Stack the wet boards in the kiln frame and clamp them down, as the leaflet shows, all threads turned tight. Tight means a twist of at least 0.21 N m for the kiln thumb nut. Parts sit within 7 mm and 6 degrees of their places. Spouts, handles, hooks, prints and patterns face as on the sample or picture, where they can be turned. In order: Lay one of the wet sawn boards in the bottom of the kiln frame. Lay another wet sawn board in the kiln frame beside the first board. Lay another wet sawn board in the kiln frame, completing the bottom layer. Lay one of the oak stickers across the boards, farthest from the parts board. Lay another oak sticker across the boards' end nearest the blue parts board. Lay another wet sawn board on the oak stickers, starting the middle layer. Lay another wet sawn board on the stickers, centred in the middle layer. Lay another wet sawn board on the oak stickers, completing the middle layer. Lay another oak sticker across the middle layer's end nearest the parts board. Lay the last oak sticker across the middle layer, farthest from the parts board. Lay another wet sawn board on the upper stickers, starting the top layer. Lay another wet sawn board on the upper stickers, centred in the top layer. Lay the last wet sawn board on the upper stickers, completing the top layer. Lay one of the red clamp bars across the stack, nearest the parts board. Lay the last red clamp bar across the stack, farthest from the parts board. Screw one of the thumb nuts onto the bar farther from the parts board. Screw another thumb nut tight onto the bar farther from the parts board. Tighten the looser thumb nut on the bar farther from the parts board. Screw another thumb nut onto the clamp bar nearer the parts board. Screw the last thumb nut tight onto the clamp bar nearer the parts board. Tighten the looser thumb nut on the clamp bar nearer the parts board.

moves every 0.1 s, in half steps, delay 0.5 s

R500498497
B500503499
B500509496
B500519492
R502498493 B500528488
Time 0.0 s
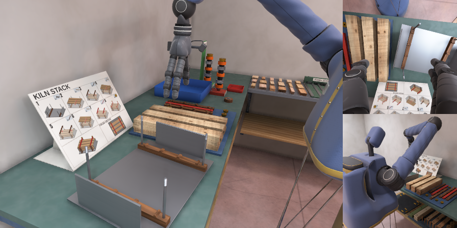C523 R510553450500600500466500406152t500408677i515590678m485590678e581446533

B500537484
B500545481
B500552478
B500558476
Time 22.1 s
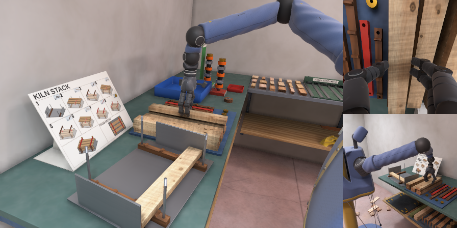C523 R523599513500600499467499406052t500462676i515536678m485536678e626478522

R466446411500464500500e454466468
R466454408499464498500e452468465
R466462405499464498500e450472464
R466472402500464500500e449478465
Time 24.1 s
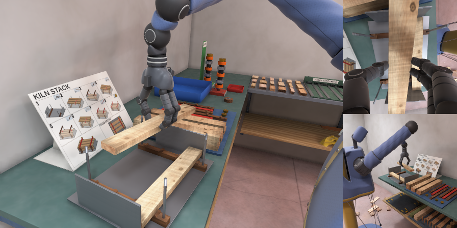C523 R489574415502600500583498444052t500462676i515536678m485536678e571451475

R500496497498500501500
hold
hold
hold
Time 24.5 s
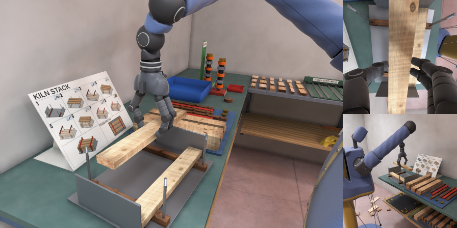C523 R487575408502600500588498452052t500462676i515536678m485536678e568452472

hold
hold
R500502497
R500510497
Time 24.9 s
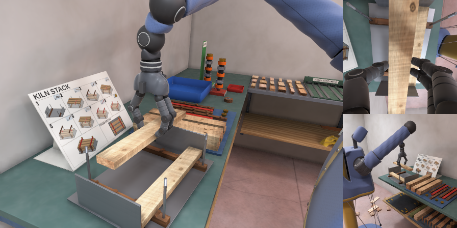C523 R487575408501600499588499452052t500462676i515536678m485536678e568452473

R502528496
R502546496502500499500
R502562496e473536502
R502572496e470542505
R500576497e471548509
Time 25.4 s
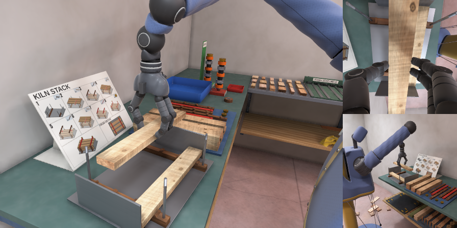C523 R487577408501600499588498452052t500462676i515536678m485536678e568453473

R500578497e469552510
R503574497e472550508
R502564496e475544505
R500546497e481534506
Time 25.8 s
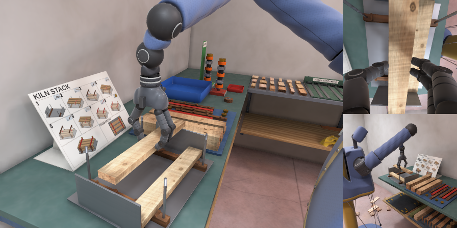C523 R487590408502600500588498452052t500462676i515536678m485536678e562460474

R500530497t500517496i500486497m500486497e488524505
R503514497t500506499i500495499m500495499
R502506499t500499500i500501500m500501500
Rt500498500i500502500m500503500
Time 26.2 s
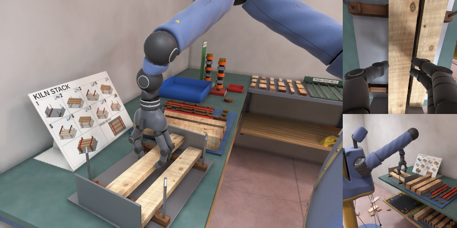C523 R487607408502600500588498452052t500462676i515536678m485536678e556470475

R499500498t500498500i500504500m500504500
Rt500498500
Ri500503500m500504500
R500498497i500503500
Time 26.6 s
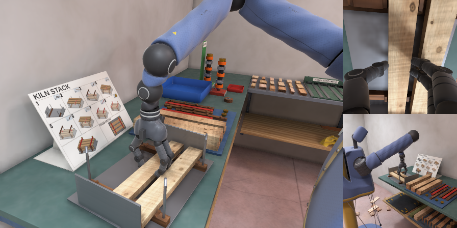C523 R487611408502600500588498452054t500460676i515536678m485536678e555473475

Rt500500499i500504500m500504500
hold
Rt500501500m500504501
Ri500504501
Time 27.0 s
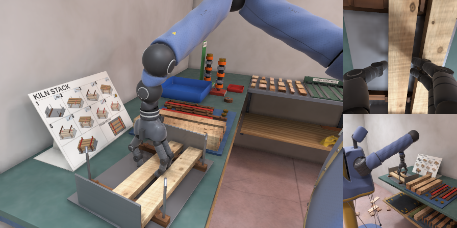C523 R487611408502600500588498452059t500457676i515539678m485539678e555473475

R503496497m500504501
R503490500500502500500
R505478506500504500500m500504500
R507466518501508502500i500502500m500502500
R511456538501516502500t500499500i500500499m500500499
R517450557500524500500i500499499m500499499
R521448574500530500500i500499500m500499500e560476546
R524450583502534499500m500499500e563478546
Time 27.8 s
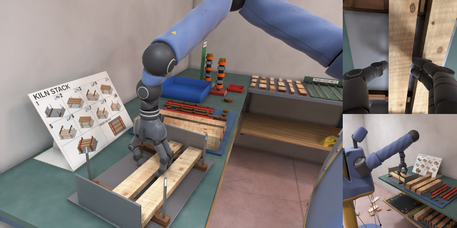C523 R487610408502600499587498451061t500458676i515542679m485542679e556472476

R526452586502536499500e566484546
R526454586502536499500e567488548
R526462588502536499500e566492546
R529468592502536499500e565496545
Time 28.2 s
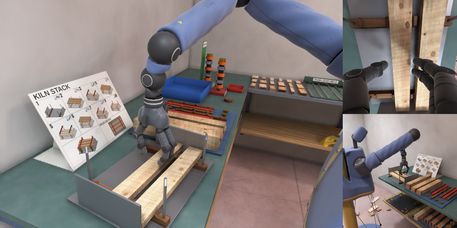C523 R490601418501600499580499439062t500458676i515542678m485542678e567467484

R530478593502536499500e563502543
R531486595503536500500e563508543
R532494596503536500500e561514543
R532494596502536499500e559514541
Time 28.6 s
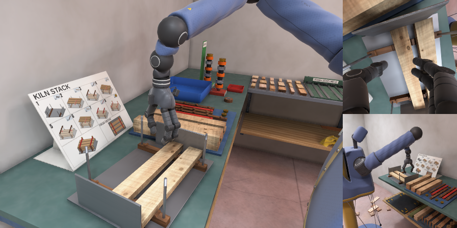C523 R495591438501600499561499421062t500458676i515542678m485542678e582464495

R534494595502536499500e558514537
R534494595503536500500e558516534
R535494593503536500500e559516531
R538492594502536499500e557516530
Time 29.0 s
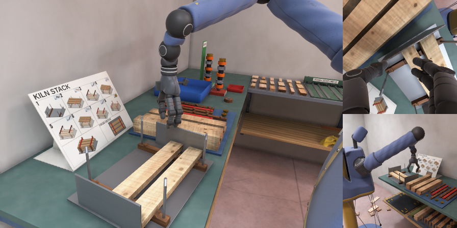C523 R501587459500600500537499407062t500458676i515542678m485542678e596465504

R541490594500536500500e559516529
R544490591503538500500e560514527
R546492587503536500500e556516523
R542492580502532499500e551516519
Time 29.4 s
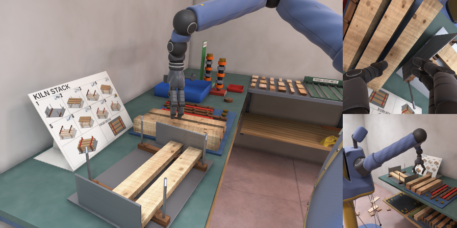C523 R508587480500600500511500401062t500458676i515542678m485542678e609467512

R536492567502528499500e540514516
R526492552502522499500e529510512
R516494531503514500500e516508507
R509496513e508506503
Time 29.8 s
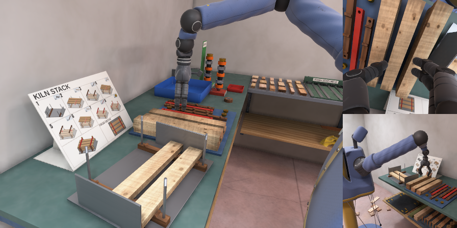C523 R517585501500600500483500401062t500458676i515542678m485542678e623470518

R504496502500502500500e500506503
hold
hold
hold
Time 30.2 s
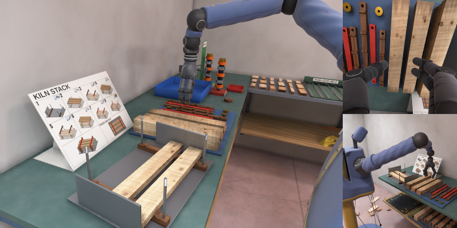C523 R524584515500600499465499406062t500458676i515542678m485542678e630472520

hold
hold
hold
R497506497
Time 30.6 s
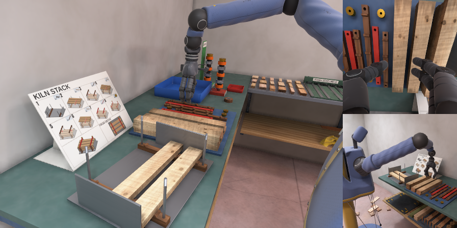C523 R525584516500600499463499407062t500458676i515542678m485542678e631472520

R496518498
R497544500
R497568500
R497582500e480542514
R499582498
R500564494
R502544496
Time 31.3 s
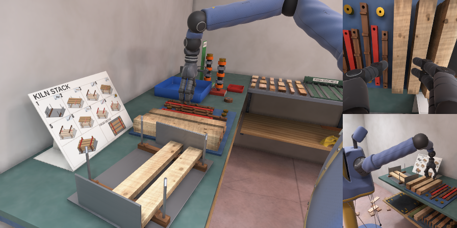C523 R524589516500600499463499407062t500458676i515542678m485542678e630475521

R502522496
Rt500504500i500496499m500496500
R500502497i500495500m500496500
R500502497t500504500i500495500m500496500
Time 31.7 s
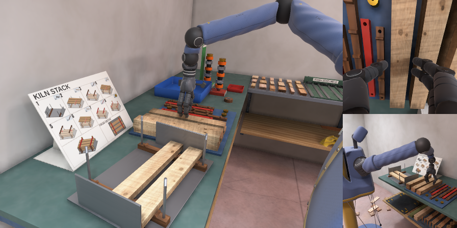C523 R523606517500600499463499407062t500458676i515542678m485542678e626483524

R500500497t500500501i500501500m500501500
Rt500508499i500495499m500495499
Rt500517496i500489498m500489498
Rt500524493i500483496m500483496
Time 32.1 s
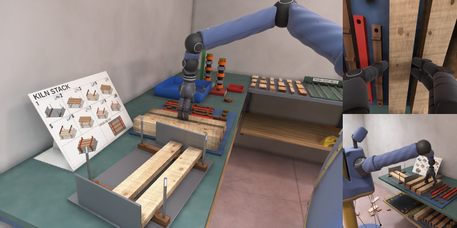C523 R524610516500600499463499407056t500460676i515539678m485539678e626485525

Rm500484497
R500494497t500523493i500482496m500482496
R499486496
R498470494
R497454490502498499500e498476491
R490438477502490499500e493466485
R480430459500484500500e484464482
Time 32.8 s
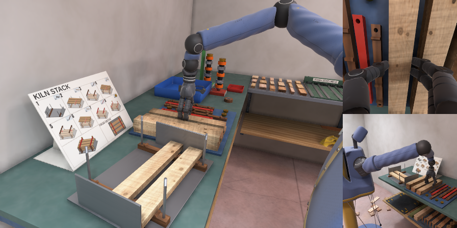C523 R523610517500600499463499407052t500462676i515537677m485537677e626485525

R469432440500476500500e473462478
R463438423500470500500e461462473
R458444415500464500500e453464469
R456444409500462500500e449464468
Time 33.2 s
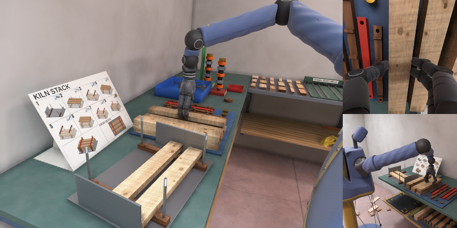C523 R523602514500600500466500406052t500462676i515537678m485537677e626480523

R456444409500462500500e446464465
R454446410500464500500e445464460
R453452409499464498500e444468459
R450456408499462498500e442470457
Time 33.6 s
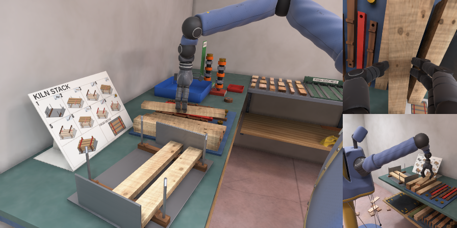C523 R515589500500600500487500401052t500462676i515537678m485537677e619471517

R448464412500462500500e439474457
R447474414498462501500e437482457
R444482411498462501500e434486454
R443488409500460500500e430490449
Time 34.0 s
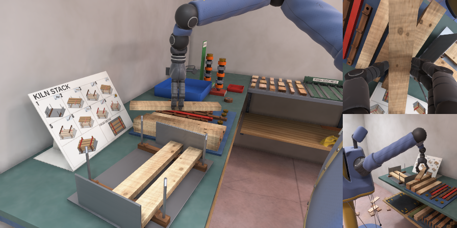C523 R506579480501600500515500401052t500462676i515537678m485537677e607463508

R445492405500460500500e429492448
R445496402498462501500e427496446
R446500401498462501500e431496444
R448502402498462501500e429498439
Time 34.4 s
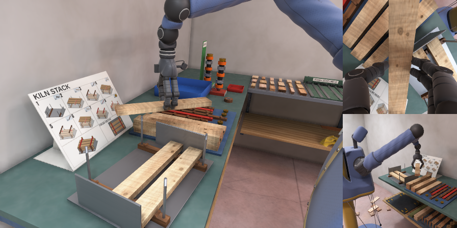C523 R494574462501600500542500409052t500462676i515537678m485537677e593457497

R449500404500462500500e432500437
R452498407500464500500e437502438
R459498422498470501500e450502448
R469498440498478501500e463502460
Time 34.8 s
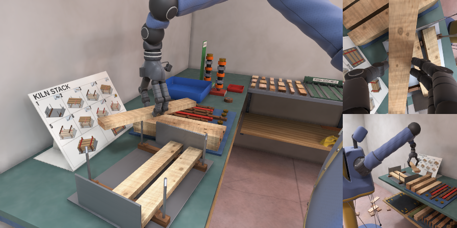C523 R482574441501600500567499426052t500462676i515537678m485537677e578455485

R483498465498486501500e476504476
R492496481
R496496493500498500500
R500496497
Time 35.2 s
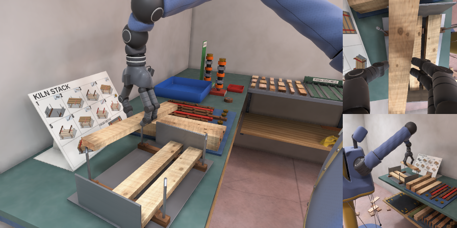C523 R472575422502600500584499446052t500462676i515537678m485537677e565454471

hold
hold
hold
hold
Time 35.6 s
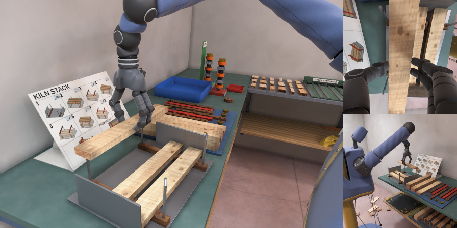C523 R470575417502600500587498452052t500462676i515537678m485537677e562454467

hold
R500500497
R500510497
R502528496
R502544496
R502562496
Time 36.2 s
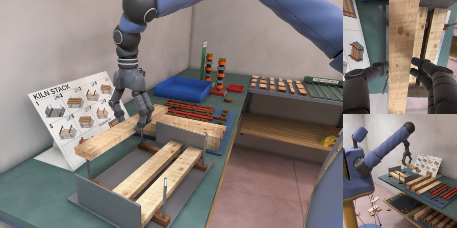C523 R470575417502600500587498452052t500462676i515537678m485537677e562454467

R502572496
R502578496e474548509
R502576496e475548508
R502572496e477548510
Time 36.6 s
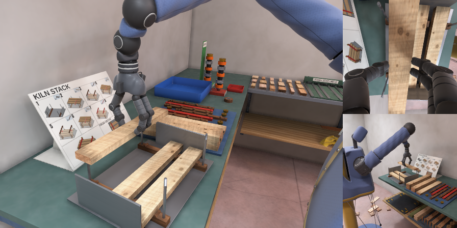C523 R470582417502600500587498452052t500462676i515537678m485537677e560457468

R500564497e478544508
R502546499e484534506
R503530497t500517496i500487498m500487498e490522503
R502514496t500506499i500495499m500496499
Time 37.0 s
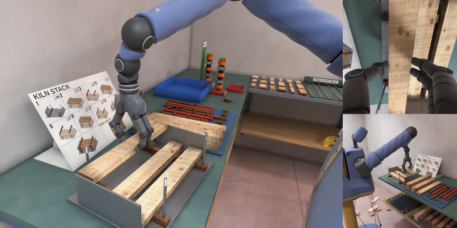C523 R470599417502600500587498452052t500462676i515537678m485537677e554467470

R500506497t500499500i500501500m500501500
Rt500498500i500502500m500502500
R499498498t500497500i500504500m500503500
Ri500503500m500503500
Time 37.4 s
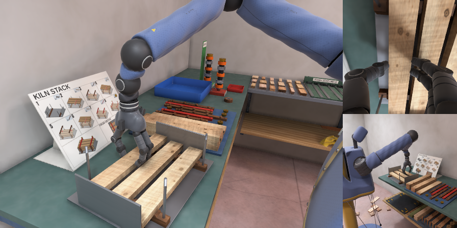C523 R470610417502600500587498451052t500462676i515537678m485537677e551474471

hold
R500498497i500502500m500502500
Ri500502500m500502500
Ri500502500m500502500
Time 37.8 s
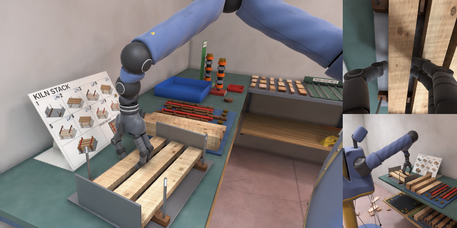C523 R470611417502600500587498452057t500459676i515538678m485538678e550475471

Ri500502500m500502500
hold
R500494497m500503500
R502488499i500502500
R502478509m500501500
R504466523
R508454543
R512450563t500504500i500496500m500497500
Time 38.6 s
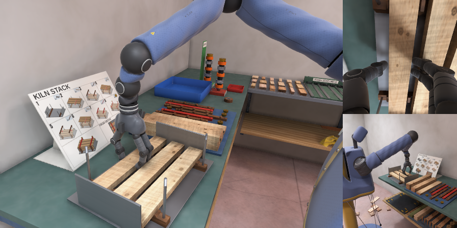C523 R469611417502600500587498452060t500458676i515540678m485540677e550475471

R514448580t500512500i500489500m500489500
R516448592i500489500e551470535
R517450596t500512500i500489500m500489500e551472532
R518452595500502500500t500510500i500489500m500489500e550476531
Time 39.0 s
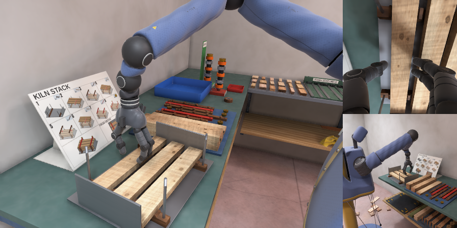C523 R470605423502600500587498452061t500458676i515542678m485542677e555471474

R520460594500506500500t500505500i500490500m500490500
R525466597502510499500t500505500i500496500m500496500
R531480597503518500500i500496500m500496500
R535492599503524500500t500503499i500499500m500499500e546506542
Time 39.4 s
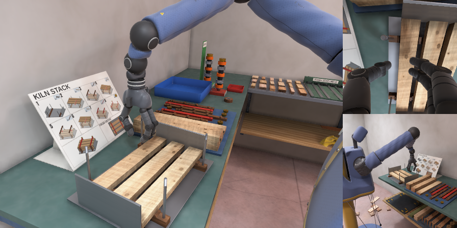C523 R473594442501600499587499452039t500469676i515531678m485532677e566464482

R539502598502530499500t500509497i500493498m500494498e546512542
R541504597502534499500t500502500i500499500m500500501e545518543
R544508597503536500500t500506498i500495499m500496499e550538558
R544508597503536500500t500495502i500502501m500501501e552552563
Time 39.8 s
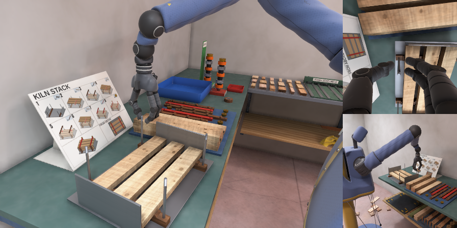C523 R478587463501600499583499445024t500476676i515523678m485524677e578461490

R545512598502536499500e548546553
R544510600502536499500e545532540
R544508597502536499500m500501501e543526534
R544508597503536500500e543524532
